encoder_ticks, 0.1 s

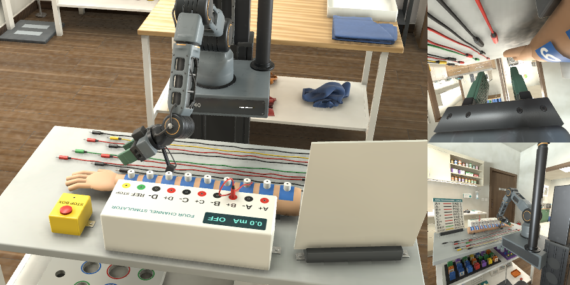R joints 7 48 102 -74 59 -33, 508 -207 88, -3 -82 -57, 100 -6 4, 44. Torso joints 518. Base. Camera 1871 183 1035, -83 -8 -54, -10 99 0
2122,2590,3209,1200,2714,1671,44,518,0,0,2048

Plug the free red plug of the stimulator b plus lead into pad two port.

2129,2626,3201,1152,2718,1677,44,519,0,0,2048
